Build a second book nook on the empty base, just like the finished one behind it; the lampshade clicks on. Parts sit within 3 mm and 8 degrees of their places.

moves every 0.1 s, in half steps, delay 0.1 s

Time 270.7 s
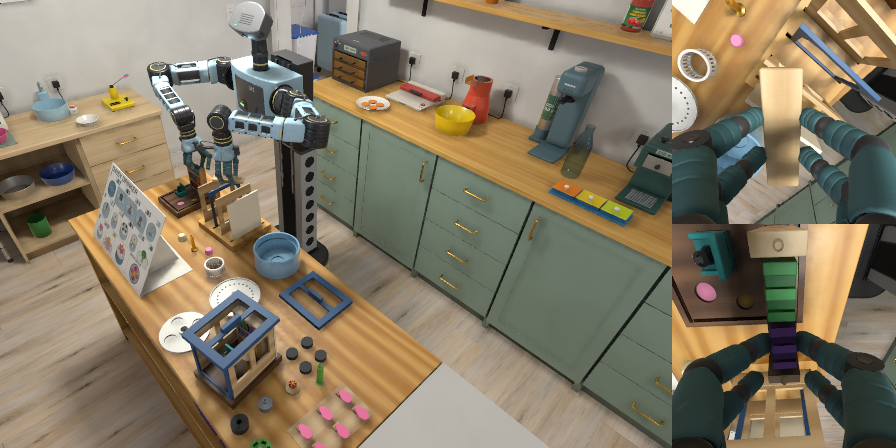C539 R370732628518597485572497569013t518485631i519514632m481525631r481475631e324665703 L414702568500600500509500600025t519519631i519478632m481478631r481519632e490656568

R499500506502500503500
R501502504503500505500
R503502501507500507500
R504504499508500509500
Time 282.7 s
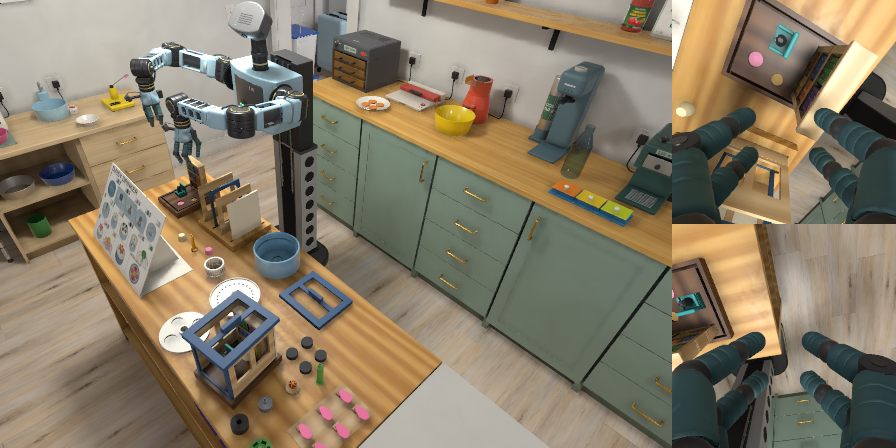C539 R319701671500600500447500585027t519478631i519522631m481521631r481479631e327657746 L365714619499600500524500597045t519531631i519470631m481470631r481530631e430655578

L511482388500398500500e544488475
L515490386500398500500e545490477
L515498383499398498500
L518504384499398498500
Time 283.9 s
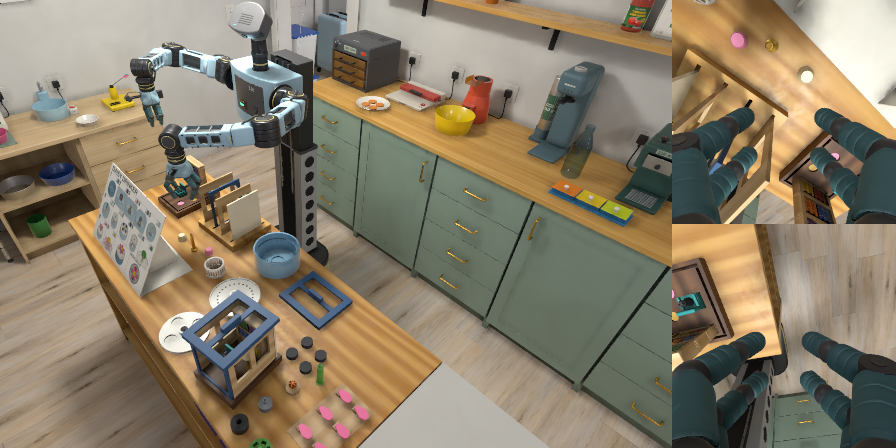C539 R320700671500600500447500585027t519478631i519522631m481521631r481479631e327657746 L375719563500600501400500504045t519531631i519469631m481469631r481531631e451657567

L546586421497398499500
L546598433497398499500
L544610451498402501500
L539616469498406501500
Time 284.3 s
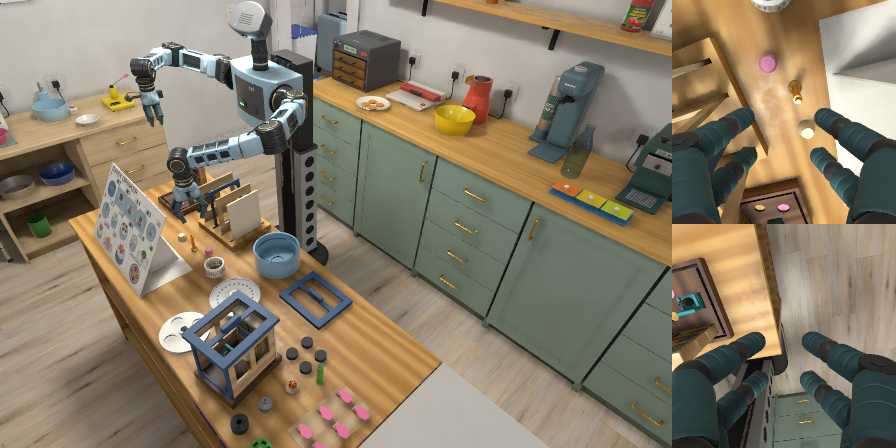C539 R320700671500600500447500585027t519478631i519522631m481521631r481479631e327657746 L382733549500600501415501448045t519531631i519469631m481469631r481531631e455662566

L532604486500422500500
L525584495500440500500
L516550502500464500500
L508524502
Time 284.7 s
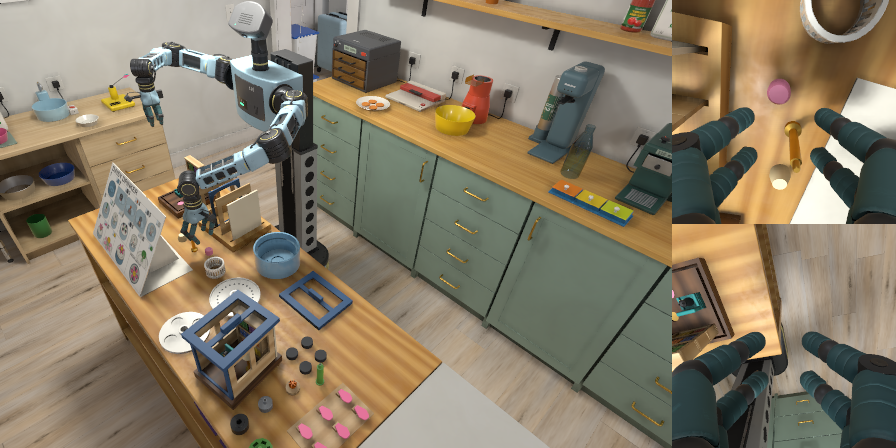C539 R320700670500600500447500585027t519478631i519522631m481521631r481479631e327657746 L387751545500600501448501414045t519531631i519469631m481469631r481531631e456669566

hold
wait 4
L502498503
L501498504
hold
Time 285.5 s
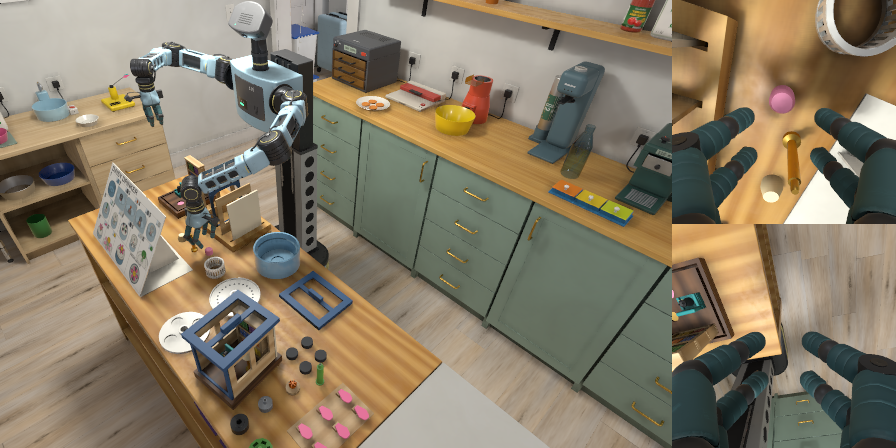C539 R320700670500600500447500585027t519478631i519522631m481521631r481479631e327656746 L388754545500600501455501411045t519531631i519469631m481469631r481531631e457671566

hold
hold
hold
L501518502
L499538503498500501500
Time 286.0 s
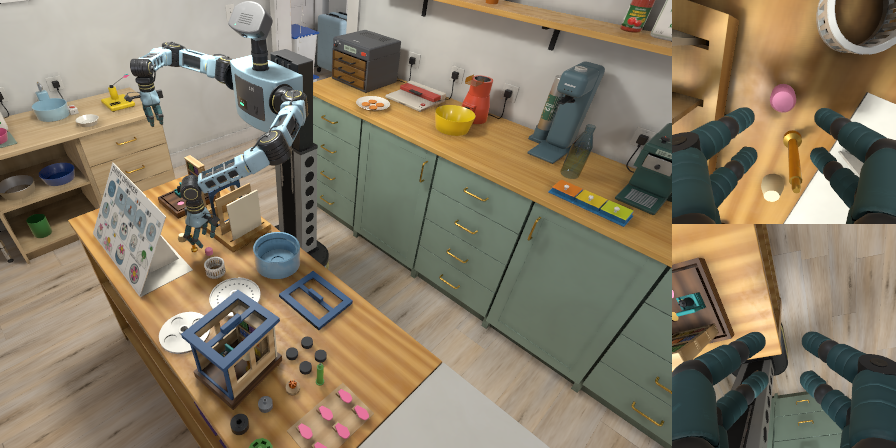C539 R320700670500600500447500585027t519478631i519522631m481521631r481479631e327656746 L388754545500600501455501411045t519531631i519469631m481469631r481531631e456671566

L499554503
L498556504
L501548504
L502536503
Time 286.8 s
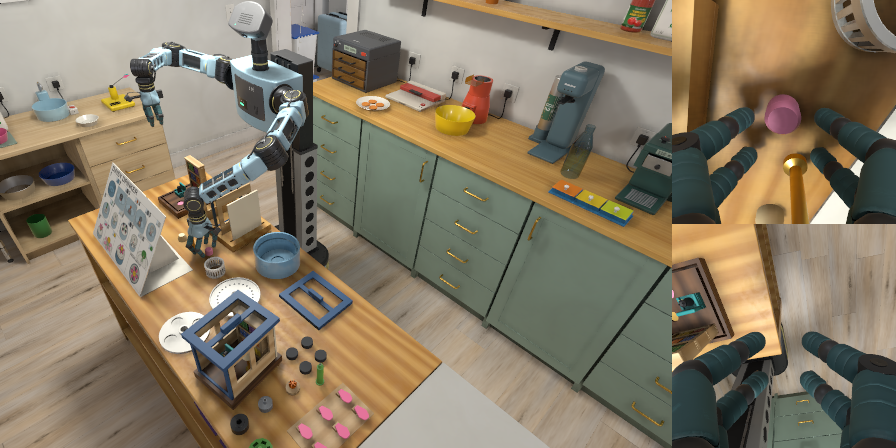C539 R320700670500600500447500585027t519478631i519522631m481521631r481479631e327656746 L388766546500600500455500411045t519531631i519469631m481469631r481531631e453677568

Lt500491500i500508500
Lt500487500i500509500
Li500509500
Li500508500
Li500505500
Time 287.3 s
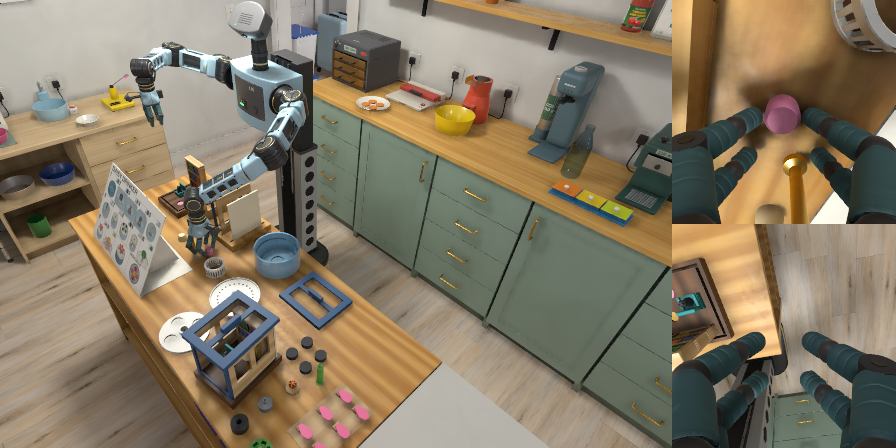C539 R320700671500600500447500585027t519478631i519522631m481521631r481479631e327657746 L387766546500600500455500411027t519520631i519477631m481469631r481531631e453677568

Lt500498500i500507500
Lt500497500i500509499
Lt500495499i500510498
Lt500494499i500512497
L503500501t500492498i500513496
Lt500491497
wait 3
L502474499
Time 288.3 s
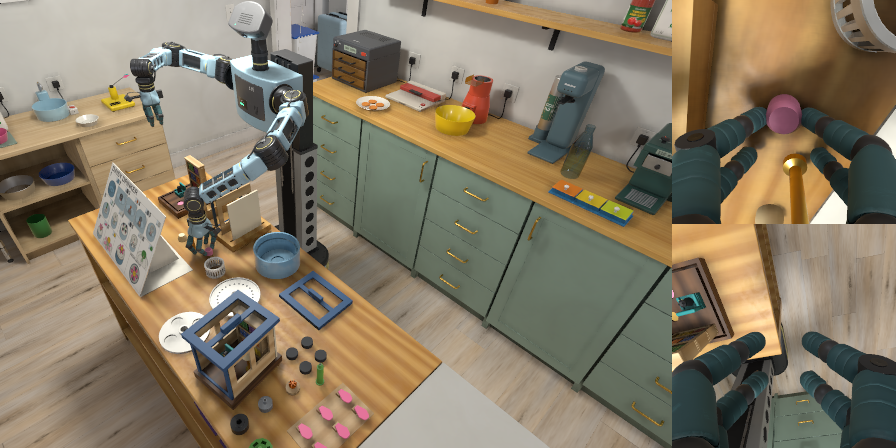C539 R320700671500600500447500585027t519478631i519522631m481521631r481479631e327656746 L388766546500600500455500411022t519519631i519481632m481469631r481531631e453677568

L502446496
L499408496500502500500
L493382500500504500500e515444490
L478366517500508500500e506438494
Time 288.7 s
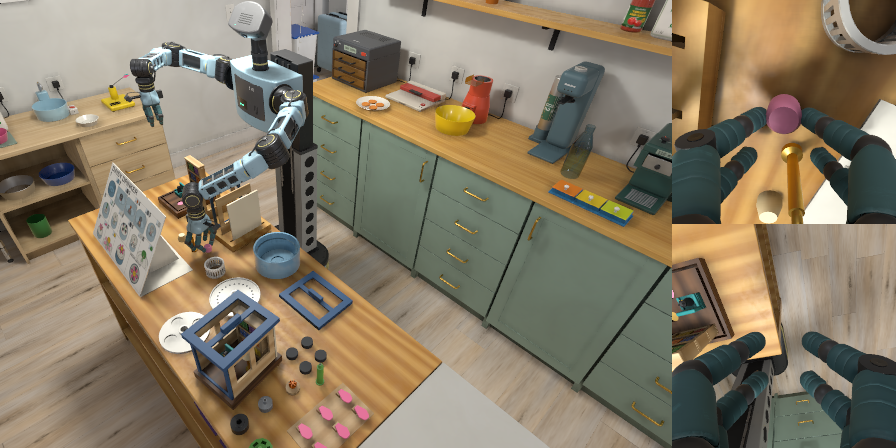C539 R320701670500600500447500585027t519478631i519522631m481521631r481479631e327657746 L388759545500600500455500411022t519519631i519480632m481469631r481531631e455673567

L460366537502514499500e484444498
L436386565504522499500e458454509
L417414588504528499500
L399446604506534501500
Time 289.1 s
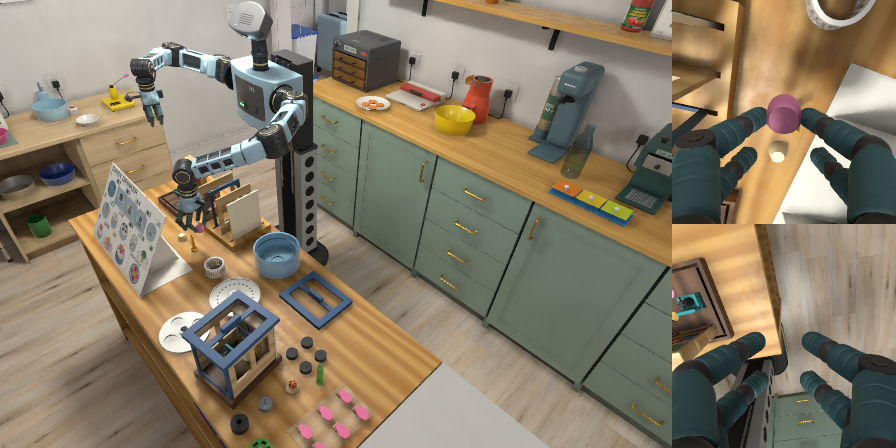C539 R320700670500600500447500585027t519478631i519522631m481521631r481479631e327657746 L380736551500600501447500415022t519519631i519480632m481469631r481531631e452662567

L392474612506538501500
L395500619507544503500
L403520624508548504500
L419540630509554506500
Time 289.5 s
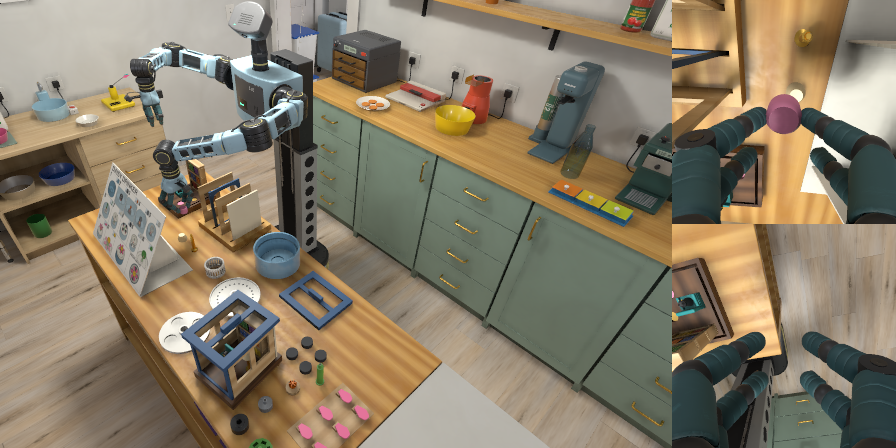C539 R319701671500600500447500585027t519478631i519522631m481521631r481479631e327657746 L362732570500600504429503429022t519519631i519480632m481469631r481531631e436663573

L439556635509556506500
L458570637508556509500
L472578637507552507500
L480578634507544507500
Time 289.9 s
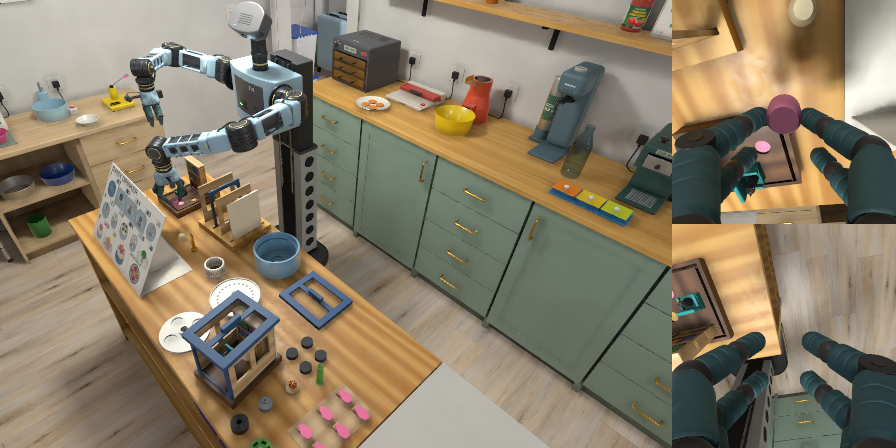C539 R319701671500600500447500585027t519478631i519522631m481521631r481479631e327657746 L352740589499600508413504452022t519519631i519480632m481469631r481531631e428668579

L485574628506534506500
L490560606503522505500
L494546581502512503500
L498526547
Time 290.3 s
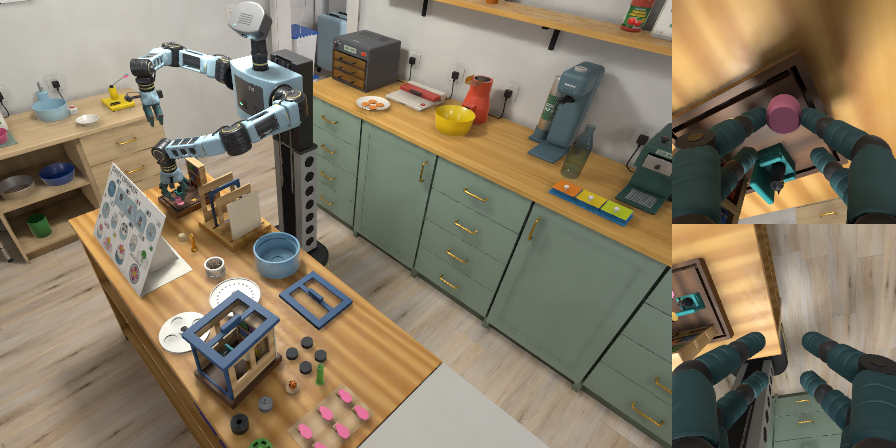C539 R319701671500600500447500585027t519478631i519522631m481521631r481479631e327657746 L349752611499599512404502472022t519519631i519480632m481469631r481531631e421675586

L503512522501502502500
hold
hold
hold
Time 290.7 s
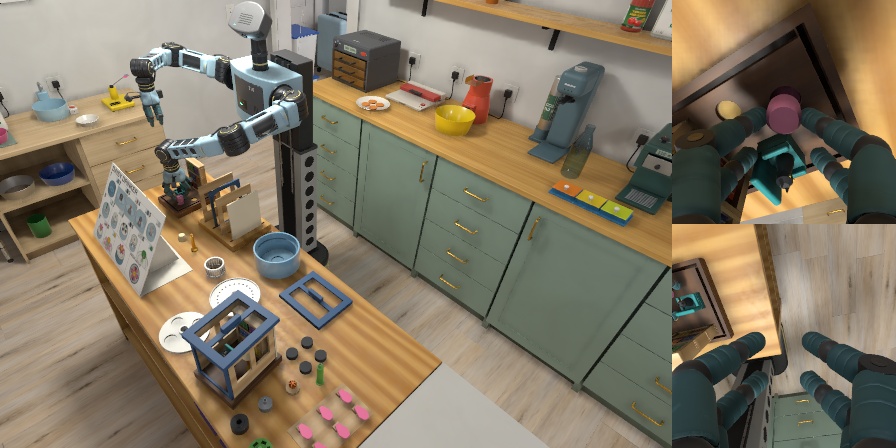C539 R319701671500600500447500585027t519478631i519522631m481521631r481479631e327657746 L348756617498599512403502474022t519519631i519480632m481469631r481531631e419677589

hold
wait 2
L503498498
hold
hold
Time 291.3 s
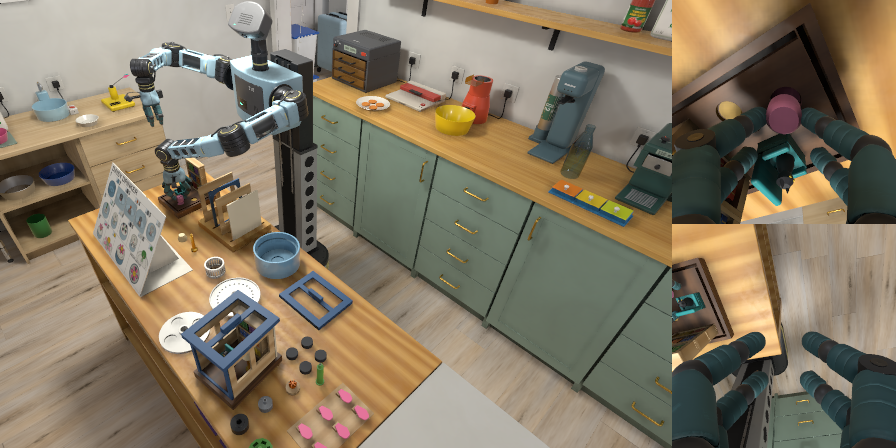C539 R319701671500600500447500585027t519478631i519522631m481521631r481479631e327657746 L348756616498599512403501474022t519519631i519480632m481469631r481531631e419677588

hold
L502504499501500502500
L502508496
L502510496
L502508496501500502500
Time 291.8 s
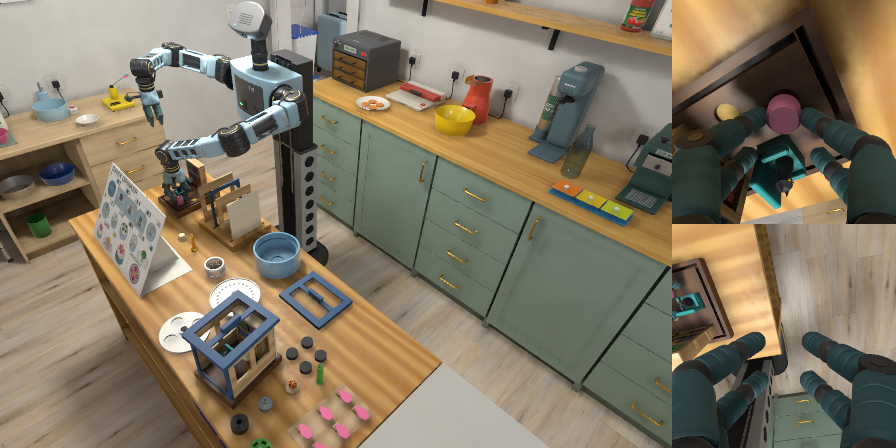C539 R319701671500600500447500585027t519478631i519522631m481521631r481479631e327657746 L348757616498599513403501474022t519519631i519480632m481469631r481531631e419677588

L503506501
hold
L503502501
L502500499
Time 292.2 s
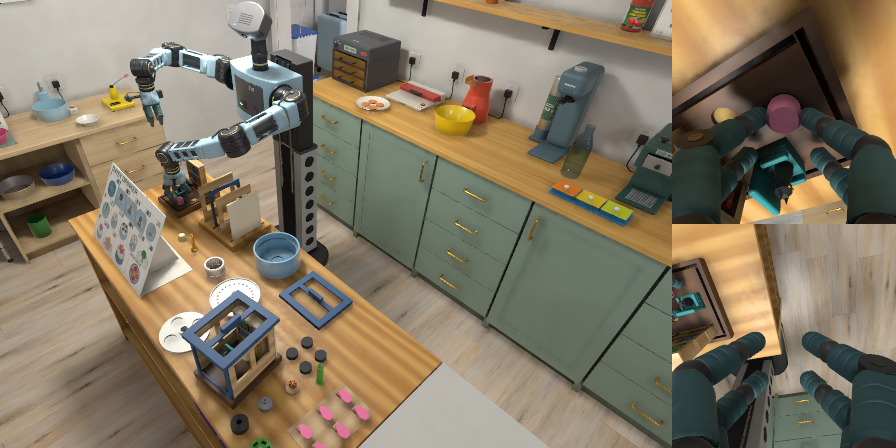C539 R319701671500600500447500585027t519478631i519522631m481521631r481479631e327657746 L348758616497599513403501474022t519519631i519480632m481469631r481531631e419678588

L502500496
L502500496
L503502498497500499500
L504502499492500498500
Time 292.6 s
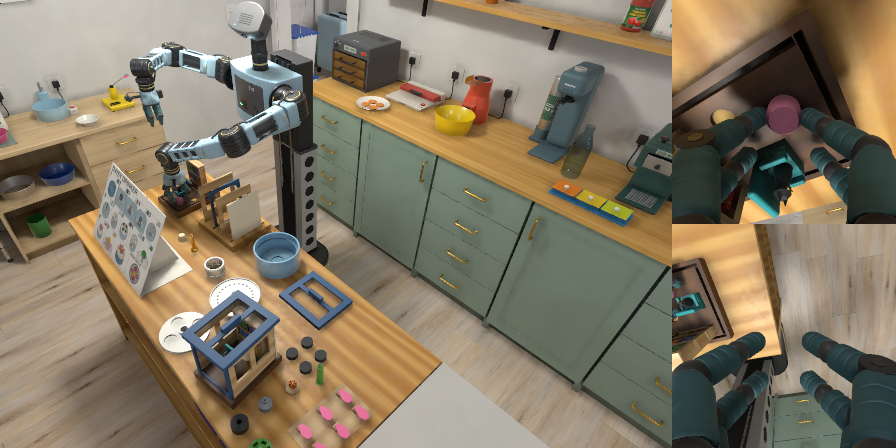C539 R319701671500600500447500585027t519478631i519522631m481521631r481479631e327657746 L348758616497599513403501474022t519519631i519480632m481469631r481531631e419678588

L504504502488500496500
L502506503485500496500
L501506504485500496500
L501506504485500496500
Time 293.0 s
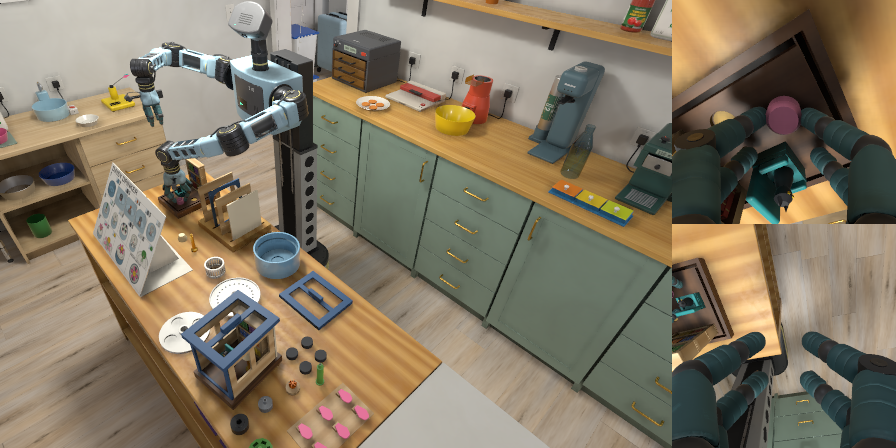C539 R319701671500600500447500585027t519478631i519522631m481521631r481479631e327657746 L348759616500600505403501474022t518519631i519480632m481469631r481531631e417678591

L501506502489500498500
hold
L503502501
hold
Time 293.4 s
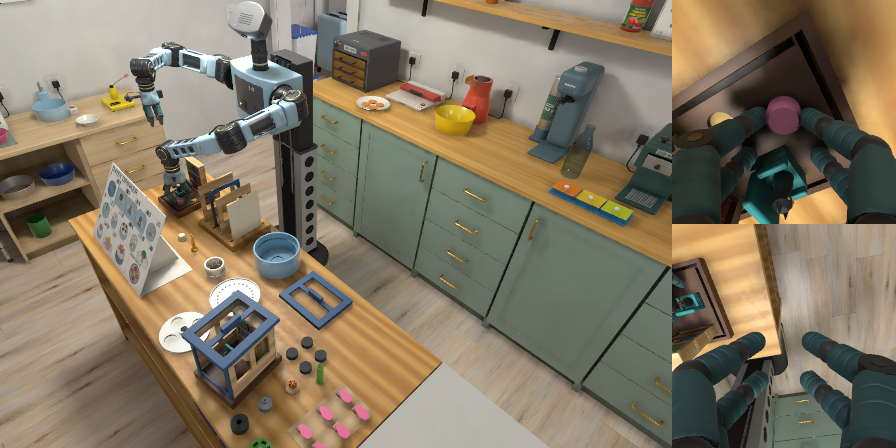C539 R319701671500600500447500585027t519478631i519522631m481521631r481479631e327657746 L348760616501600501403501474022t518519631i519480632m481469631r481531631e416678593

hold
Lt500513500i500491500
Lt500514499
Lt500514499i500491500
L503500501t500506500i500490500
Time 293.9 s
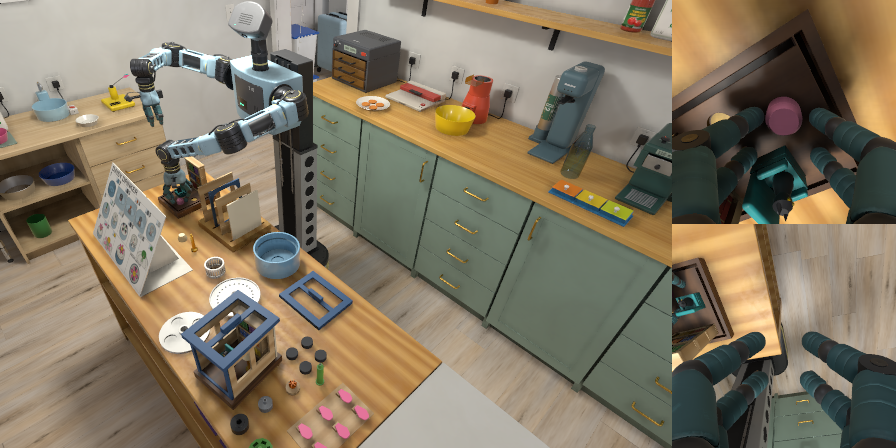C539 R319701671500600500447500585027t519478631i519522631m481521631r481479631e327657746 L348760616501600501403501474038t518530631i519475632m481469631r481531631e416678593

Lt500498500i500492500
Lt500495501i500495500
Li500501501
Lt500497500i500507501
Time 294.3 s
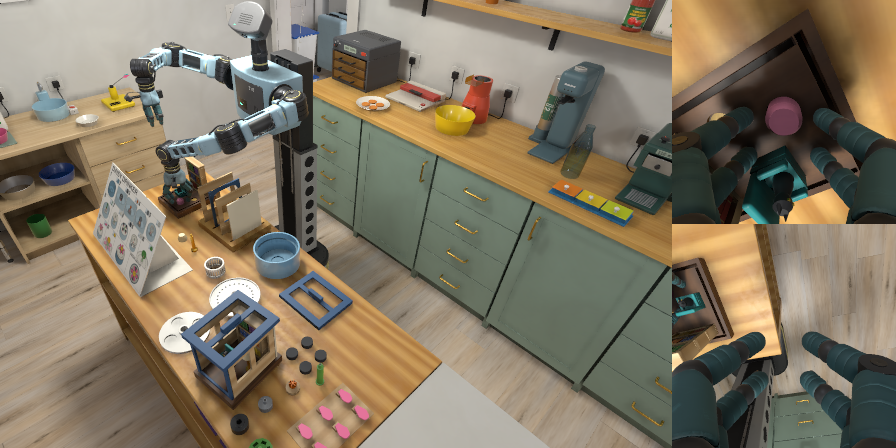C539 R319701671500600500447500585027t519478631i519522631m481521631r481479631e327657746 L348760616501600501403501474045t518530631i519468632m481469631r481531631e416678593

Lt500497500i500508501
Li500511500
Lt500499500i500512499
Lt500501500i500513497
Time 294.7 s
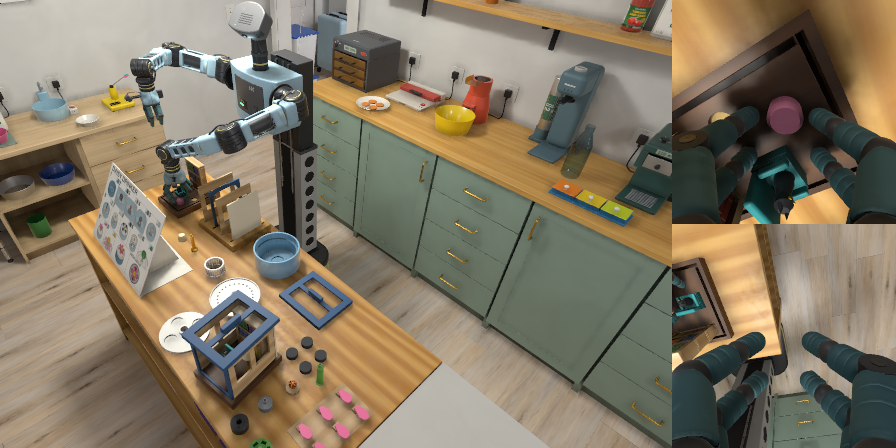C539 R320700671500600500447500585027t519478631i519522631m481521631r481479631e327657746 L348760616501600501403501474036t518527631i519474633m481469631r481531631e416678593

Lt500501500i500510497
Li500503498
Li500497499
Li500491500
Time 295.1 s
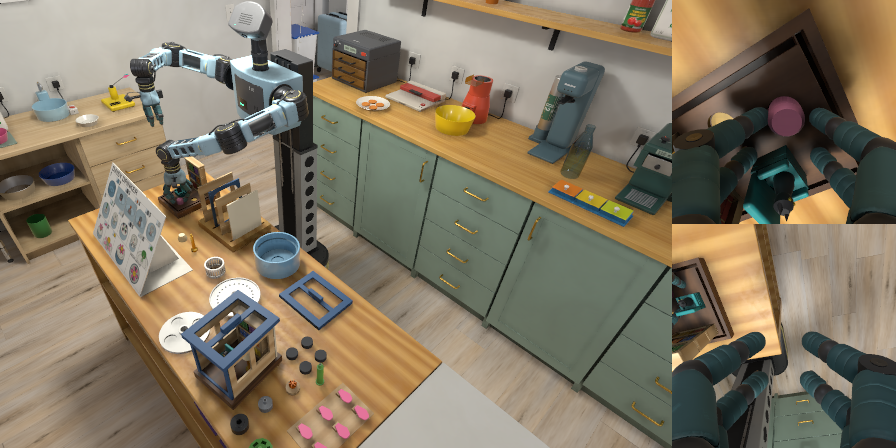C539 R320700671500600500447500585027t519478631i519522631m481521631r481479631e327657746 L348760616501600501403501474031t519527631i519480631m481469631r481531631e416678593

L502494499t500501500i500489501
L503484501i500492501
L503470501i500498501
L503456501t500499500i500501500
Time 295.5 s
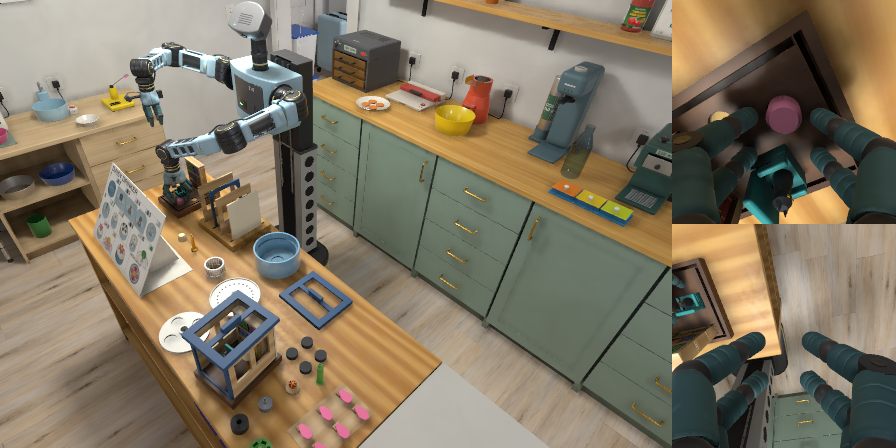C539 R319701671500600500447500585027t519478631i519522631m481521631r481479631e327657746 L348759616501600501403501474040t519528631i519471632m481469631r481531631e416677593

L504456499t500499500
L504468499
hold
hold
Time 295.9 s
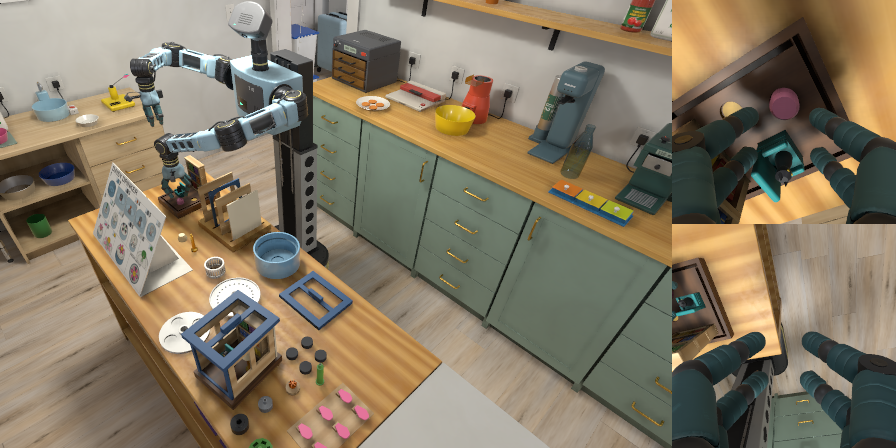C539 R319700671500600500447500585027t519478631i519522631m481521631r481479631e327657746 L348753616501600501403501474038t519527631i519472632m481469631r481531631e416674591

hold
hold
L507492478t500496500i500504499m500505500r500495500
L509484453501498502500
L516472417501496502500r500495500
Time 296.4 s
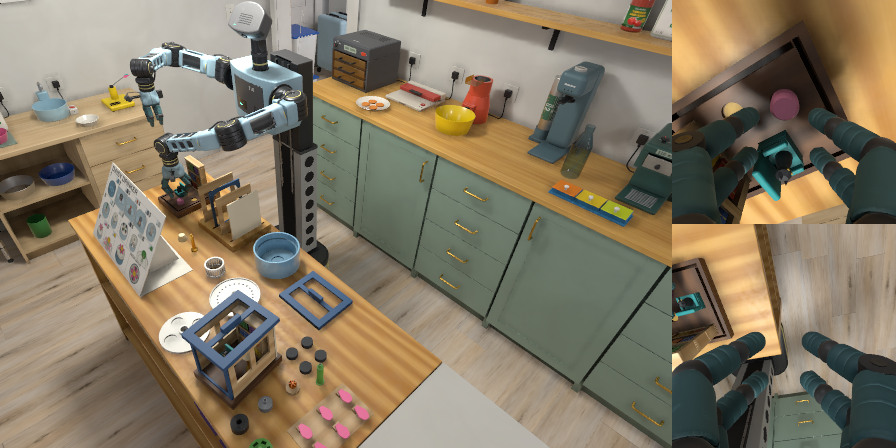C539 R319701671500600500447500585027t519478631i519522631m481521631r481479631e327657746 L348752615501600501403501474035t519525631i519474631m481471631r481529631e417673591

L523464391500494500500i500502500m500505500r500495500
L529460372500490500500t500497499i500504499m500504499r500496499
L534458364500488500500t500492498i500512497m500511497r500489497e546472454
L540462359500480500500t500498500i500503500m500503500r500497500
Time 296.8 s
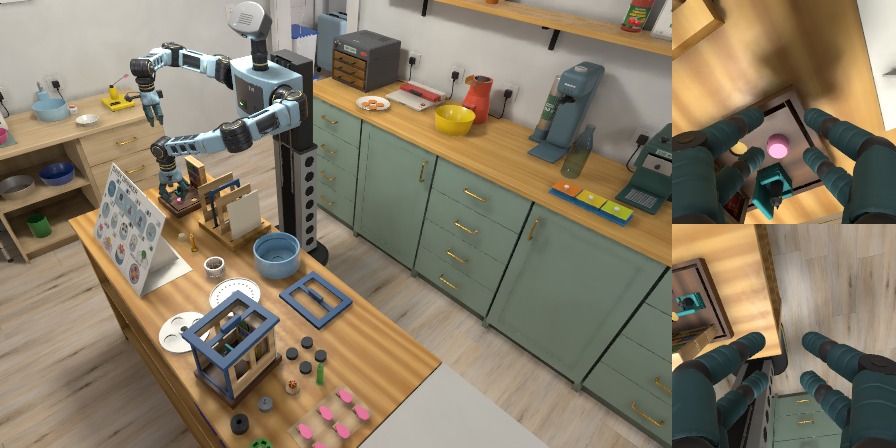C539 R319701671500600500447500585027t519478631i519522631m481521631r481479631e327657746 L351746597500600501404501470028t519522631i519478630m481476630r481524631e423671583

L550470360499472498500t500503501i500497501m500499501r500501501
L562480366497458499500i500494502
L575490375497446499500
L584498385498438501500t500501500
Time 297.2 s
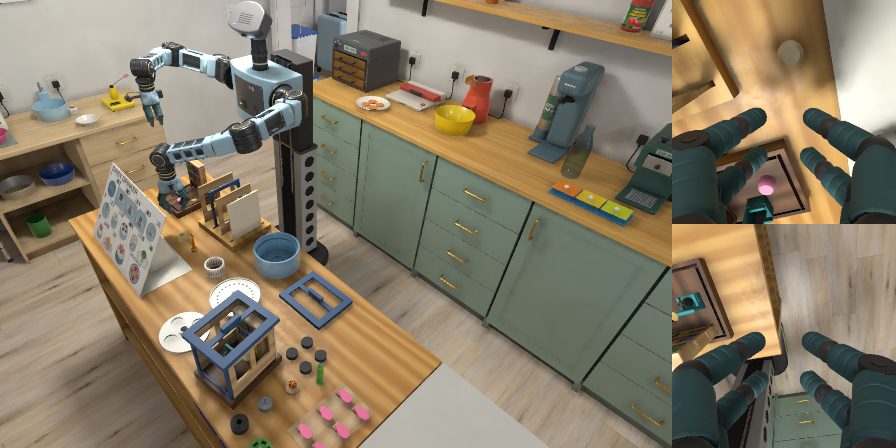C539 R319701671500600500447500585027t519478631i519522631m481521631r481479631e327656746 L359742574500600501411501454028t519523631i519478631m481478631r481522631e432667576

L591504392500434500500
L593508401500432500500
L588512409500434500500
L572514425499444498500
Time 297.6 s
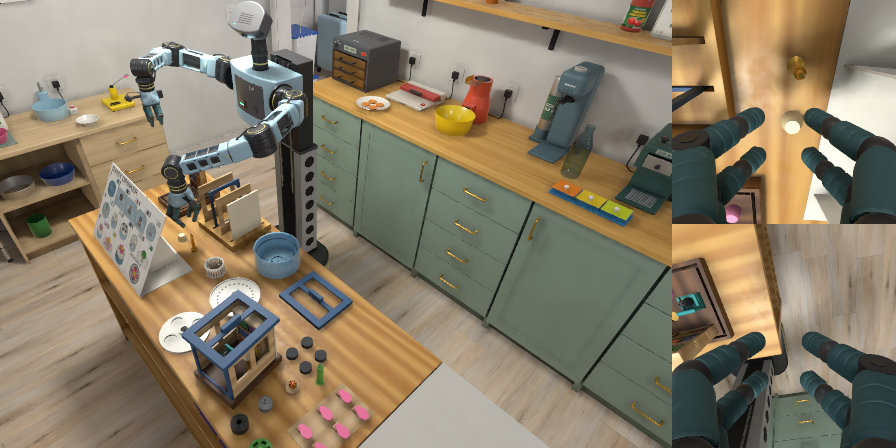C539 R320700671500600500447500585027t519478631i519522631m481521631r481479631e327656746 L374743556499600501435500424030t519523631i519477631m481477631r481523631e445666569

L553512443499458498500
L530508465499476498500
hold
L505500497
